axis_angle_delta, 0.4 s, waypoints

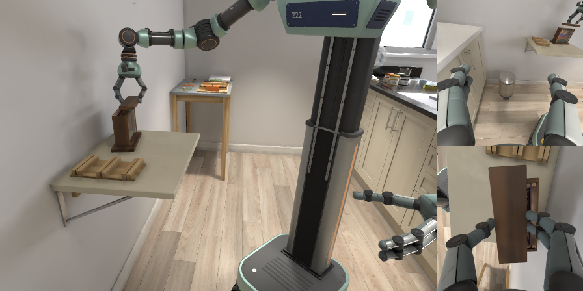R 482 -565 190, 14 19 -97, 82 -57 1, 50, tips 0 -33 145, 12 34 147, -12 34 146. L 427 362 146, 62 -74 -26, -75 -65 5, 126, tips 0 75 145, 12 -74 147, -12 -74 147. Base. Camera 920 483 469, -60 -69 -40, -76 65 3

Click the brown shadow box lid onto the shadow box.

right position: 2.3 -2.5 -1.8; rotation: -0.81 -0.45 -0.38 0.5; gripper: 3.5; thumb: 0.0 2.4 -0.7; index: 0.0 -2.0 -0.5; middle: 0.0 -1.8 -0.4
left position: 0.0 0.0 0.0
base: 0.0 0.0 0.0
